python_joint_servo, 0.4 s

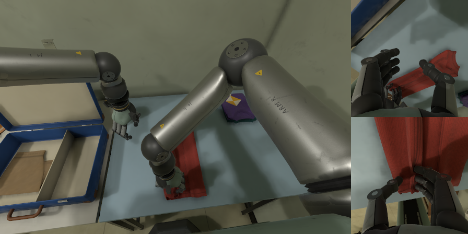R joints 99 -3 -125 118 -59 -4 -61, 324 -19 783, -1 -11 -99, -5 -99 11, 27, tips 0 -24 145, 23 19 147, 0 20 146, -23 19 147. L joints 108 27 -116 101 -69 9 -56, 539 137 910, 5 1 -100, 78 -63 3, 44, tips 0 31 145, 23 -30 147, 0 -30 147, -23 -30 146. Torso joints 708. Base. Head -7 49. Camera 133 -9 1431, 65 -8 -75, -12 -99 0
right.servo_j([1.736, -0.053, -2.186, 2.052, -1.037, -0.069, -1.067])
right.gripper.move(0.027)
right.move_thumb(0.000, -0.024, 0.145)
right.move_index(0.023, 0.019, 0.147)
right.move_middle(0.000, 0.020, 0.146)
right.move_ring(-0.023, 0.019, 0.147)
left.servo_j([1.885, 0.468, -2.022, 1.768, -1.210, 0.160, -0.974])
left.gripper.move(0.044)
left.move_thumb(0.000, 0.031, 0.145)
left.move_index(0.023, -0.030, 0.147)
left.move_middle(0.000, -0.030, 0.147)
left.move_ring(-0.023, -0.030, 0.146)
torso.move(0.708)
base.move(0.000, 0.000, 0.000)
head.move(-0.120, 0.851)

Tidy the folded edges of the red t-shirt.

right.servo_j([1.736, -0.017, -2.196, 2.083, -1.019, -0.100, -1.078])
right.gripper.move(0.042)
right.move_thumb(0.000, -0.035, 0.145)
right.move_index(0.023, 0.027, 0.147)
right.move_middle(0.000, 0.027, 0.146)
right.move_ring(-0.023, 0.027, 0.147)
left.move_index(0.023, -0.030, 0.146)
head.move(-0.119, 0.849)
